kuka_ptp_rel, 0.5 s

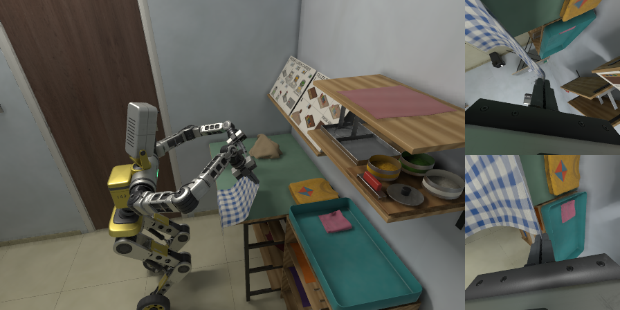R joints 119 38 -95 81 82 -84 135, 594 -226 1043, 57 -10 -82, 82 -1 57, 2. L joints 93 37 -75 69 136 -54 -92, 598 64 1038, 26 -90 -34, 78 -1 62, 2. Torso joints 259. Base. Camera 345 -1209 1826, 12 84 -53, 98 -17 -5

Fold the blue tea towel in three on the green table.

R: PTP_REL {A1 -5.86, A2 -3.27, A3 -0.21, A4 -6.93, A5 -3.17, A6 4.99, A7 -2.49}
R: GRIP(0.0)
L: PTP_REL {A1 -5.04, A2 -5.92, A3 2.72, A4 -11.35, A5 -0.16, A6 -2.04, A7 -10.62}
L: GRIP(0.0)
SET_torso({t1 -1.7})
